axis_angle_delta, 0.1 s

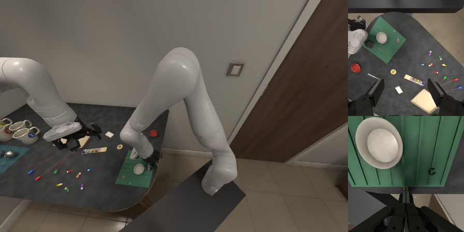R 311 -115 33, -13 -15 -98, 76 -65 0, 0. L 446 111 277, 0 0 -100, 0 100 0, 85. Camera 11 -46 709, 59 -40 -70, -56 -83 0

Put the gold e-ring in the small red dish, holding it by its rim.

right position: 0.3 0.3 0.0; rotation: 0.82 -0.56 0.13 0.4
left position: 0.0 0.0 0.0
